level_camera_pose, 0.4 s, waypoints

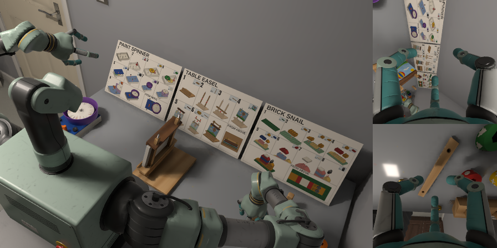R 306 1060 579, 0 100 0, 53 0 -85, 53, tips 0 -35 146, 30 17 146, -30 17 146. L -333 627 1000, 50 58 65, -19 -66 73, 82, tips 0 49 147, 42 -24 147, -42 -24 147. Camera 1129, 5 70 71, 100 -7 0
R577765395500600500553500415053t500500500i500500500m500500500 L417657500550558565481434573082t500500500i500500500m500500500

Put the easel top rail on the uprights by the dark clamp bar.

R577779394500600500553500415054i500501500 L417657500550557565481434573082t500501500
